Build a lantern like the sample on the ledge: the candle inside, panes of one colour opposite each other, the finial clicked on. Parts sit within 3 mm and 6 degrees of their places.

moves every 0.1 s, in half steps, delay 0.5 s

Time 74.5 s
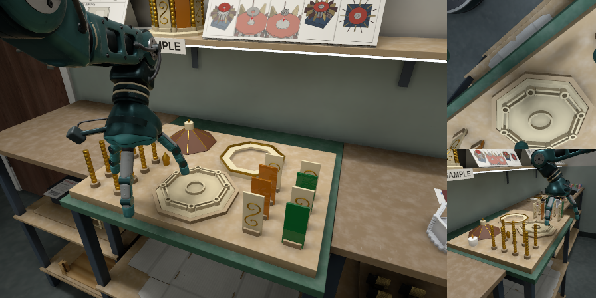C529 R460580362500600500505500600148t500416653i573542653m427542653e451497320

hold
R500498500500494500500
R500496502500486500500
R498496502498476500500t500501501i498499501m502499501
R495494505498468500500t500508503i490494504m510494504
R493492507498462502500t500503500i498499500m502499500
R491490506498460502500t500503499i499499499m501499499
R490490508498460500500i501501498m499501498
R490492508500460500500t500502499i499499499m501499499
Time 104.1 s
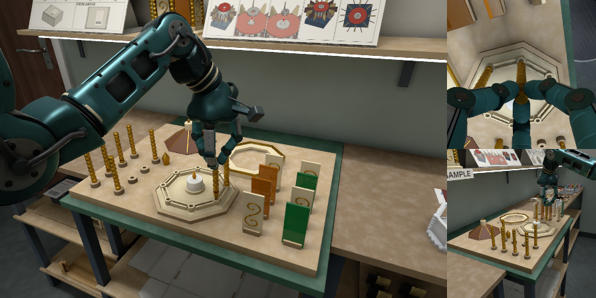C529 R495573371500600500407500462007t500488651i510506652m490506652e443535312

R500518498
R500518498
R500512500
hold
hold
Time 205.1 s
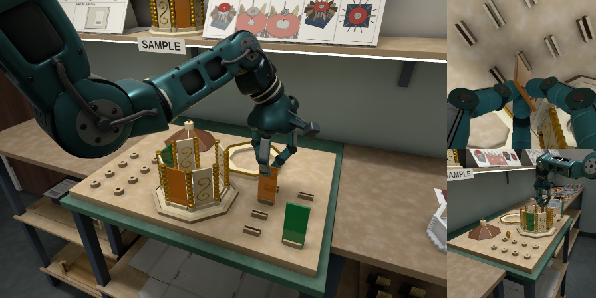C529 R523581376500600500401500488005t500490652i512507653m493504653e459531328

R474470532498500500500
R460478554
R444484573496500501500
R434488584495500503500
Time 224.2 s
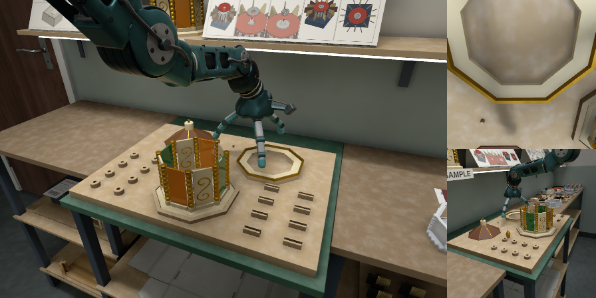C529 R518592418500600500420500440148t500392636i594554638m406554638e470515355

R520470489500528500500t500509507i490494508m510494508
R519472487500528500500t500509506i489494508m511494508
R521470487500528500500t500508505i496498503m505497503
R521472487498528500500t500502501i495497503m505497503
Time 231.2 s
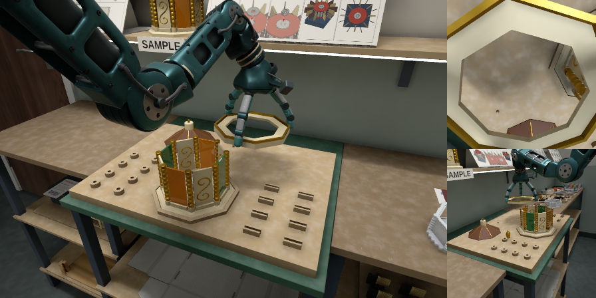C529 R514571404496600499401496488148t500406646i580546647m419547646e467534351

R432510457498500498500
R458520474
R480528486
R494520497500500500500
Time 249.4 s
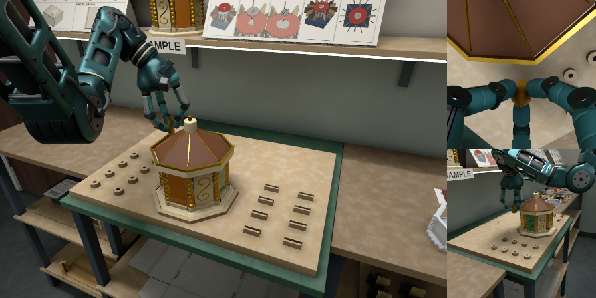C529 R467568408514599501401514509014t500485651i513507652m485508652e441540348

R525484462498476498500
R511508482498486500500
R503512494498494500500t500525485i469482475m531482476
R500506500t500521488i473484480m527485481
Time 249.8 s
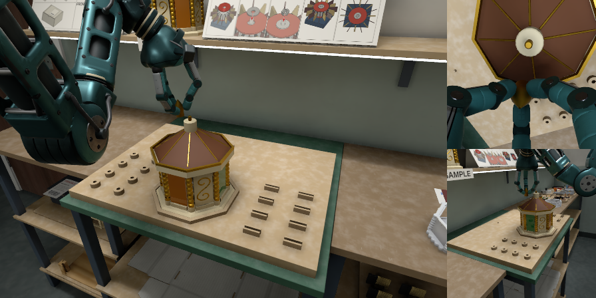C529 R476552393513599505403514481014t500485651i513507652m486508652e445544340

hold
hold
R502500500497500506500
R502500498496500509500
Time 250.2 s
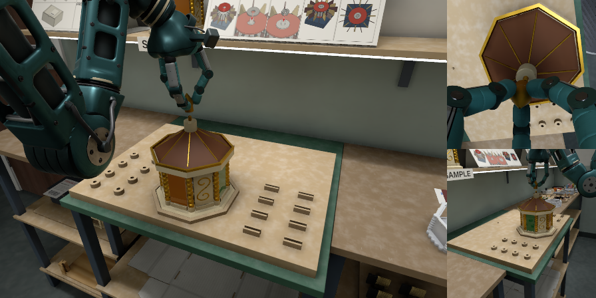C529 R482547384513599506408514464014t500485651i513507652m486508652e448545335

R502502498497500508500
R502508500499500504500
R500512500
R498514500
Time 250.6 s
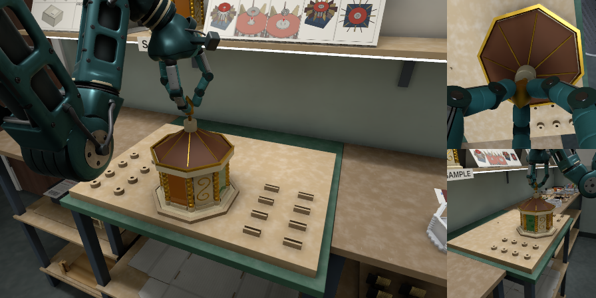C529 R482548384513599506408514463015t500485652i513507652m485508652e448545335

R498512500
R500510500
R500506500
hold
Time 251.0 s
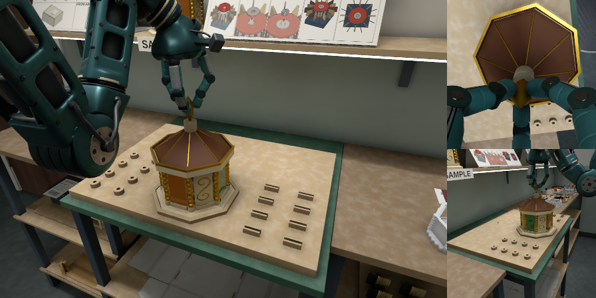C529 R482549384508600504408509463015t500485652i513507652m485508652e449545336

R500502500t500524486i469483476m531483477
Rt500527483i466481472m534481472
Rt500530481i463479468m536479469
R500506500
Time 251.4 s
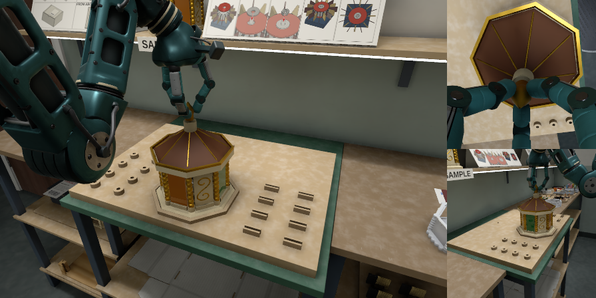C529 R482551384508600504408509463015t500485652i513507652m485508652e448545334

R500512500t500529481
R500516500i464480468
R500518500
R500518502
hold
R500510502
R500504500
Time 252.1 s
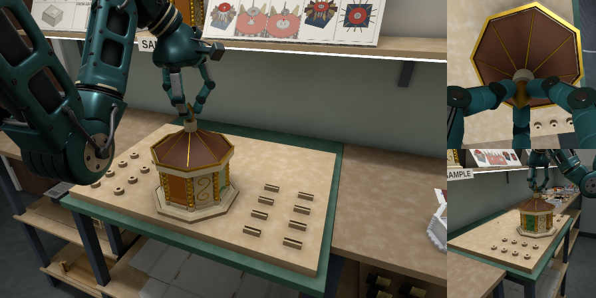C529 R482552384508600505408509463014t500485651i513507652m486508651e448546333

R500498500
R500494502
R500494500
Rt500525485i469482475m531482477
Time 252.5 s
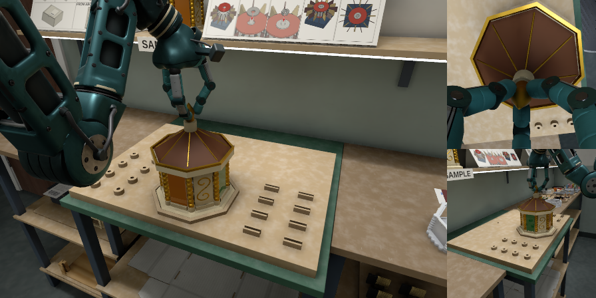C529 R482552384508600505408510463014t500485651i512507651m486508651e448546333

Rt500522488i473484480m527485481
R500498500
hold
hold
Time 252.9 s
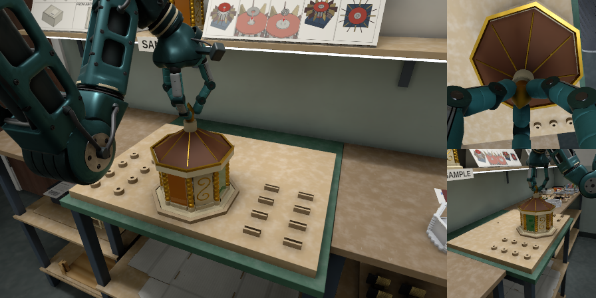C529 R482552384507600504407509463014t500485651i512507652m486508651e448546334

hold
R500496500
hold
R500498500
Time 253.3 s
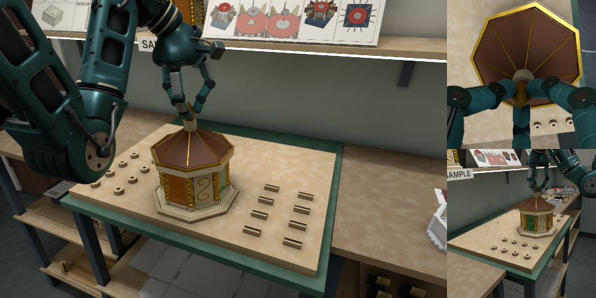C529 R482551384508600504408509463015t500485652i513507652m485508652e448545334

hold
hold
R498504500
R498506500
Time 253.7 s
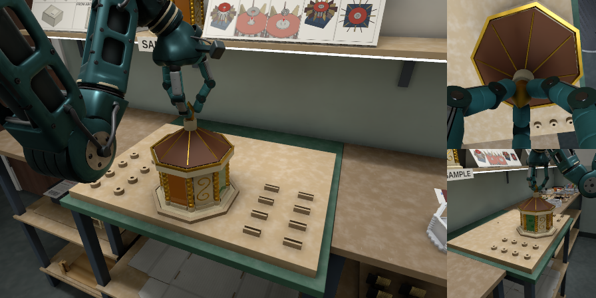C529 R482551384508600504408509463015t500485652i513507652m485508652e449545334

R500504500
Rt500517491i478487486m521488487
Rt500506497i492495496m508496496
Rt500499500i501500500m499500500
Rt500499500
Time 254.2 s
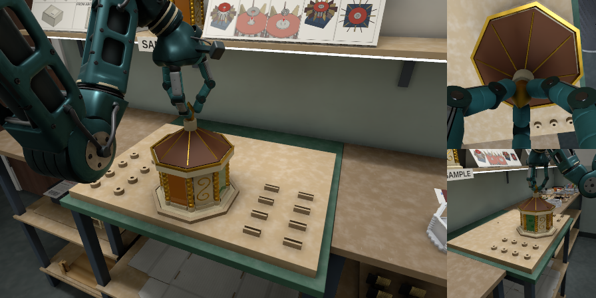C529 R482552384508600504408509463015t500485652i513507652m485508652e448545334

R500502500t500498500i501501500m499501500
Rt500498500i501501500m499501500
Rt500494500i506503500m495503500
Rt500494500i508505499m494504500
Rt500495500i506504500m496503500
Ri503502500
R500496500
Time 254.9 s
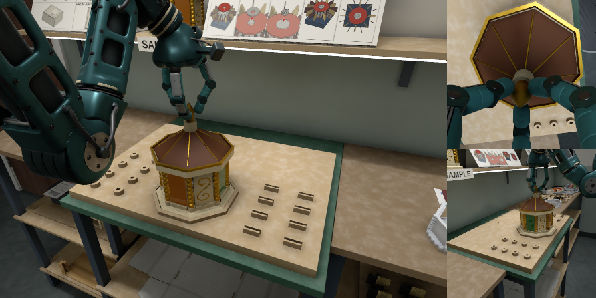C529 R482552384508600504408509463020t500482652i515509653m483510652e448545334

R500480500
R500464500502500498500t500497500i502501500m498501500
R506460503507504493500
R517464505512510488500t500497500i503502500m498501500
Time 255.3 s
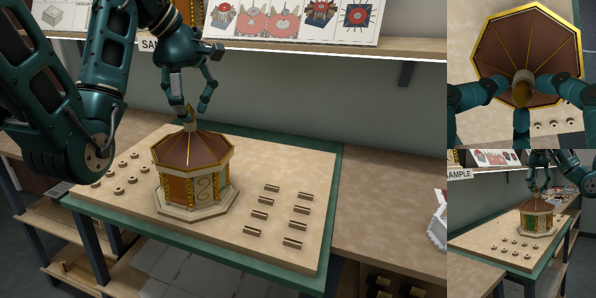C529 R482552384508600504408509463034t500476652i522513652m478513652e448546334

R546472502507518493500t500493500i507504500m494504500
R574484497498522502500t500497500i503502500m497502500
R594490495493524507500t500493500i506503500m494504500
R603494492492524509500t500493500i506503500m494503500
